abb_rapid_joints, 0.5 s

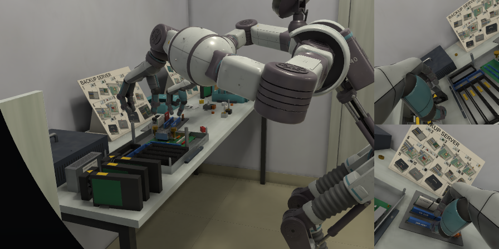R joints 133 39 -111 122 44 -75 99, 711 -57 861, 11 1 -99, 99 -7 10, 6, tips 22 40 153, 24 77 155, 8 55 93. L joints 142 94 -95 127 77 -71 35, 590 459 1016, 1 0 -100, -100 1 -1, 63, tips 22 -17 153, 30 -99 154, 6 -100 154. Torso joints 340. Base. Camera -33 1528 1325, 38 -88 -29, -92 -39 -4
T_ROB_R: MoveAbsJ [132.6,39.0,-110.8,122.2,43.5,-74.8,99.3], vmax, fine, tool0;
T_ROB_R: g_MoveTo 5.6;
T_ROB_R: Set_thumb [21.6,39.7,153.1];
T_ROB_R: Set_index [23.7,76.9,155.0];
T_ROB_R: Set_middle [8.4,54.6,92.9];
T_ROB_L: MoveAbsJ [142.5,93.5,-95.3,126.5,76.6,-70.6,34.9], vmax, fine, tool0;
T_ROB_L: g_MoveTo 62.5;
T_ROB_L: Set_thumb [21.5,-16.5,153.1];
T_ROB_L: Set_index [30.2,-99.3,154.4];
T_ROB_L: Set_middle [5.7,-99.6,154.1];
Set_torso [340.0];
Set_base [0.0,0.0,0.0];

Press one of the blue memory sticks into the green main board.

T_ROB_R: MoveAbsJ [130.4,38.4,-112.6,121.4,39.7,-73.6,101.4], vmax, fine, tool0;
T_ROB_R: g_MoveTo 6.0;
T_ROB_R: Set_thumb [21.7,39.5,153.2];
T_ROB_R: Set_index [23.6,77.3,155.0];
T_ROB_R: Set_middle [8.4,54.7,93.0];
T_ROB_L: MoveAbsJ [142.8,93.5,-95.0,126.5,76.9,-70.9,34.7], vmax, fine, tool0;
T_ROB_L: Set_thumb [21.4,-16.6,153.1];
T_ROB_L: Set_index [30.6,-98.7,154.4];
T_ROB_L: Set_middle [5.7,-99.7,154.1];
Set_torso [336.4];
Set_base [0.1,-0.1,0.0];
